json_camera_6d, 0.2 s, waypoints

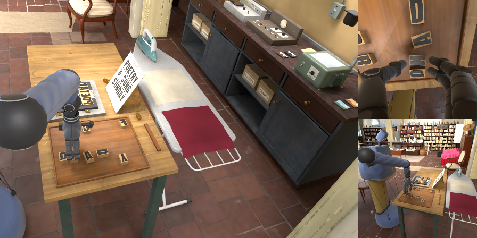R -455 131 1261, -18 74 65, 23 67 -70, 53, tips 0 -38 176, 15 37 178, -15 38 178. Base. Camera 1917, 18 -74 -64
{"arm": {"position": [-0.455, 0.131, 1.261], "rotation": [0.955, -0.021, 0.297, 0.233, 0.673, -0.702], "gripper": 0.053, "thumb": [0.000, -0.038, 0.176], "index": [0.015, 0.037, 0.178], "middle": [-0.015, 0.038, 0.178]}, "base": [0.000, 0.000, 0.000]}

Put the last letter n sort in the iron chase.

{"arm": {"position": [-0.455, 0.133, 1.262], "rotation": [0.955, -0.025, 0.297, 0.237, 0.669, -0.705], "gripper": 0.054, "thumb": [0.000, -0.039, 0.176], "index": [0.015, 0.038, 0.178], "middle": [-0.015, 0.038, 0.178]}, "base": [0.000, 0.000, 0.000]}
